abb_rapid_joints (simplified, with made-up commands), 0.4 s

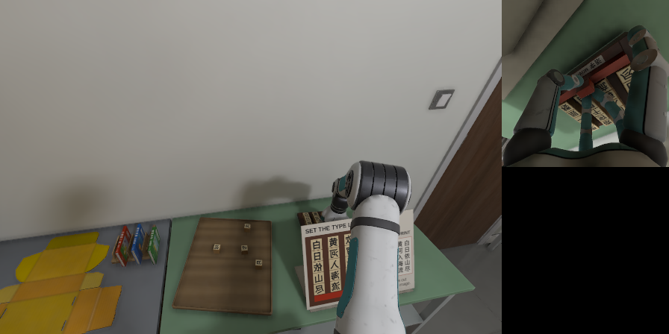R joints 29 51 84 0 45 -22, 598 -296 59, 0 0 -100, 99 -12 0, 22, tips 0 -19 145, 91 -30 143, 10 17 145, -9 17 145, -92 -30 144. Torso joints 693. Base. Camera 29 167 876, 80 -16 -58, -20 -98 0
MoveAbsJ [28.9,51.2,84.1,0.2,44.5,-22.3], v10, fine, tool0;
g_MoveTo 22.4;
Set_thumb [0.0,-18.9,145.1];
Set_index [91.3,-29.8,143.5];
Set_middle [9.7,16.8,145.2];
Set_ring [-9.4,17.0,144.6];
Set_little [-91.9,-29.8,144.0];
Set_torso [693.4];
Set_base [0.0,0.0,0.0];

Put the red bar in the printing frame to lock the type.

MoveAbsJ [28.9,50.0,84.3,0.2,45.4,-22.2], v30, fine, tool0;
g_MoveTo 29.8;
Set_thumb [0.0,-23.8,146.8];
Set_index [111.9,-35.8,130.6];
Set_middle [14.0,19.3,146.8];
Set_ring [-13.9,18.8,146.3];
Set_little [-110.2,-35.5,131.9];
Set_base [0.1,0.0,0.0];
